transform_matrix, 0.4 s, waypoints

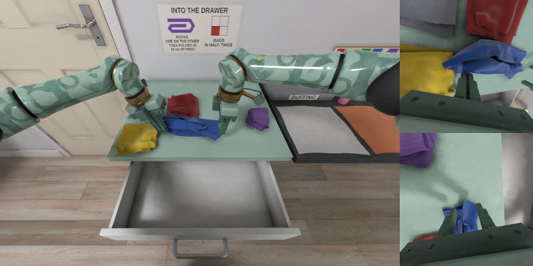R 602 -79 806, 0 6 -100, -100 3 0, 45. L 602 136 801, -1 -32 -95, -9 -94 32, 3. Base. Head 0 49. Camera 228 0 1193, 66 0 -75, 0 -100 0
right matrix: -0.033 -0.999 0.000 0.602 -0.998 0.033 0.062 -0.079 -0.062 0.002 -0.998 0.806; gripper: 0.045
left matrix: 0.996 -0.088 -0.005 0.602 -0.085 -0.943 -0.322 0.136 0.023 0.321 -0.947 0.801; gripper: 0.003
base: 0.000 0.000 0.000
head: -0.001 0.850

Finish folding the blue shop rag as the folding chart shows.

right matrix: -0.045 -0.999 0.005 0.604 -0.981 0.044 -0.188 -0.080 0.188 -0.014 -0.982 0.777; gripper: 0.042
left matrix: 0.996 -0.088 -0.005 0.602 -0.085 -0.943 -0.323 0.136 0.023 0.322 -0.946 0.801; gripper: 0.002
